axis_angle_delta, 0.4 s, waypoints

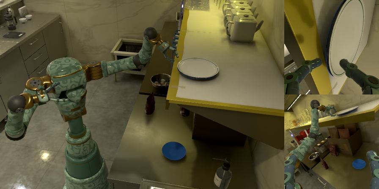R 362 -110 618, -2 100 -7, 96 -1 -28, 83, tips 0 -50 96, 0 49 97. L 405 455 625, 70 40 -59, 52 29 81, 21, tips 0 15 97, 0 -17 96. Camera 1232 -288 1201, -68 44 -59, 55 83 0

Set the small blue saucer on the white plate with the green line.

right position: 0.0 0.0 0.0; rotation: 0.49 -0.87 -0.11 0.1
left position: 1.0 -7.4 -3.7; rotation: 0.46 -0.86 -0.21 5.9; gripper: 1.9; index: 0.0 0.2 0.1
